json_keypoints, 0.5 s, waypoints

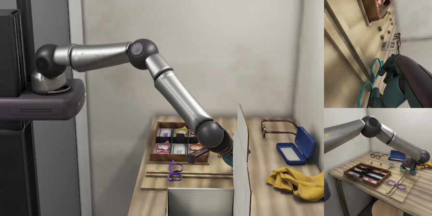R 706 -226 29, 61 -1 -79, 5 100 3, 17, tips 17 24 107, 17 69 108, 6 43 74, -10 40 66, -21 39 59. Base. Camera 469 -1728 731, -1 95 -31, 100 1 -1
{"arm": {"points": [633.4, -225.2, 124.5, 705.3, -244.4, 28.6, 707.1, -207.5, 29.6], "thumb": [17.1, 24.3, 106.7], "index": [16.9, 69.3, 107.6], "middle": [6.3, 43.3, 74.0], "ring": [-9.7, 40.5, 66.0], "little": [-21.0, 39.2, 59.4]}, "base": [0.0, 0.0, 0.000]}

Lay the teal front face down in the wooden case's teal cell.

{"arm": {"points": [633.6, -225.3, 111.3, 705.9, -239.7, 15.6, 707.2, -212.1, 16.4], "thumb": [17.1, 29.3, 106.7], "index": [18.4, 60.0, 107.8], "middle": [6.3, 43.3, 74.1], "little": [-20.7, 39.3, 59.1]}, "base": [-0.2, 0.2, 0.000]}
